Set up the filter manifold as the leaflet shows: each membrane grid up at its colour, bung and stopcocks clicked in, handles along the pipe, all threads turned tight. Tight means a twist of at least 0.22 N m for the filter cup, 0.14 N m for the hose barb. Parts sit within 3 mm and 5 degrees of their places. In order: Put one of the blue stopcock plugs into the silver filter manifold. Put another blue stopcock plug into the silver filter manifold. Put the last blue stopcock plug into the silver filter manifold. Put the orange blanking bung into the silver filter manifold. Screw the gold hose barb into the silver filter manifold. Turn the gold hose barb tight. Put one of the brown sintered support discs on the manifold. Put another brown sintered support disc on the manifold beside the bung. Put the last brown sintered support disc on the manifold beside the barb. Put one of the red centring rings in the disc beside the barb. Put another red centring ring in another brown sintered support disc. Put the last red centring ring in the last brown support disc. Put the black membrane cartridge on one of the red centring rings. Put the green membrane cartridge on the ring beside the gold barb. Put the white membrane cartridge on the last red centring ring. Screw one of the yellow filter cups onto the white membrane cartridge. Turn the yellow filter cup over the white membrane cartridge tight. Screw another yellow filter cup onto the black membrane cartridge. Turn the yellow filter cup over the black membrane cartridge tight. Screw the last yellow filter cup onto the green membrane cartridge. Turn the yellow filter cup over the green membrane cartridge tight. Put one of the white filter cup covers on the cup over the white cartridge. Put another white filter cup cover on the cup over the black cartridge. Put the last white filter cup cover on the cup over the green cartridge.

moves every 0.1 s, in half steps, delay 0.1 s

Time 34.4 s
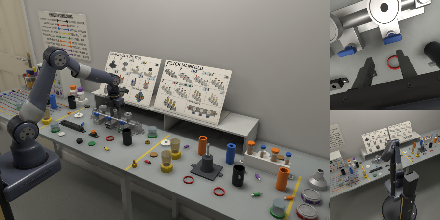C525 R430685620500600501584500446045e379584572

R401496475500498502500
R401508475
R407518476
R422534481
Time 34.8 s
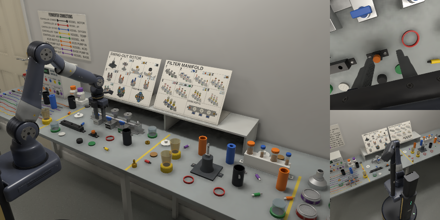C525 R408686615500600501584500446045e366576565

R444546486
R469542491
R487530495
R498514498
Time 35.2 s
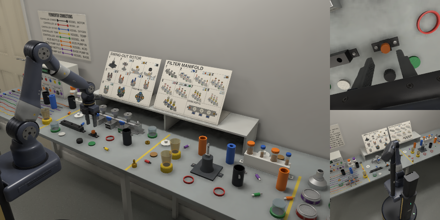C525 R398695613500600500584501446045e362575566

R500504498
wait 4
R502500498
hold
hold
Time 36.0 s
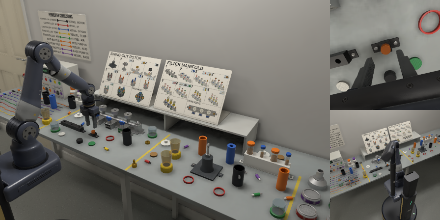C525 R398696613499600500584501446045e363575567

hold
R500508500
R502520500
R504532499
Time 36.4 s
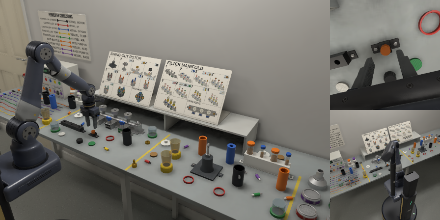C525 R398697613499600500584501446045e364576567

R502538498
R502534498
R500522500
R500510498
